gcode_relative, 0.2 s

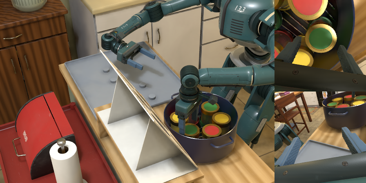R 501 -50 168, -53 83 -20, 84 54 1, 88. L 522 356 137, 0 1 -100, 86 51 0, 78. Base. Camera 1102 1337 1141, -29 -74 -60, -91 40 -5

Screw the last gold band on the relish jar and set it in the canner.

T2 G91 G1 X-0.6 Y-0.5 Z41.7
